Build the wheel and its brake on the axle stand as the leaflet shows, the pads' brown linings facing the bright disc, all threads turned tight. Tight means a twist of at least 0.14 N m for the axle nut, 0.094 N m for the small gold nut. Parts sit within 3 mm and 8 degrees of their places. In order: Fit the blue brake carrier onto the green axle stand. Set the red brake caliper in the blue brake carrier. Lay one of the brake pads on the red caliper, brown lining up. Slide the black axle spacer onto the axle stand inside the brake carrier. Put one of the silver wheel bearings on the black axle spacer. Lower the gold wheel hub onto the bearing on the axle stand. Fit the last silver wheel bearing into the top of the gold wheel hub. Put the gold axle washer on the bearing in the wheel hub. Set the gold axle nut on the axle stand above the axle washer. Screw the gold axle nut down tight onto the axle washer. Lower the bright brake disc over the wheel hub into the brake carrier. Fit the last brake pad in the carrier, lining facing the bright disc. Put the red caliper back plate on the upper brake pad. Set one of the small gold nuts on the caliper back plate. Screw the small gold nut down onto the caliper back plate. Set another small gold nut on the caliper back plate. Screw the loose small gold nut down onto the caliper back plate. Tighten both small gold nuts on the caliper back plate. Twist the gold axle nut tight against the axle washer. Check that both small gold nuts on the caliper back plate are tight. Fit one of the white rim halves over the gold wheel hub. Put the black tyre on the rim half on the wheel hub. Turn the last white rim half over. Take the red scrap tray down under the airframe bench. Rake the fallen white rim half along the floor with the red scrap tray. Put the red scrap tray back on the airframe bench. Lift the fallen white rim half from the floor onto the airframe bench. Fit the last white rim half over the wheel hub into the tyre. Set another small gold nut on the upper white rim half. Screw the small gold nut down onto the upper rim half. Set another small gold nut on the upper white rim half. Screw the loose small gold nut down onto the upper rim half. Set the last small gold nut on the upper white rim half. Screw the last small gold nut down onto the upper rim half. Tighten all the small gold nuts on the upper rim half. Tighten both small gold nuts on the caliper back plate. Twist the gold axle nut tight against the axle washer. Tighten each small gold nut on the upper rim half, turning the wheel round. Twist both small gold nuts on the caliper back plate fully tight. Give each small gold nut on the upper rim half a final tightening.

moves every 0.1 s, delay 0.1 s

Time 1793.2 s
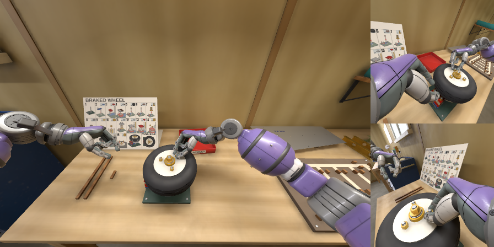C535 R494588334439569460439491579001t519535624i516557626m506544566r490541558e587570280 L440573324567567468457500410009t515470625i515436625m506456574r490460566e379546247 E500534

R500502498500506499500m500501498
R501502498500508499500m500501498r500501499e510497495
R501502498500510500500
R501502498500511500500
R500503498500512500500
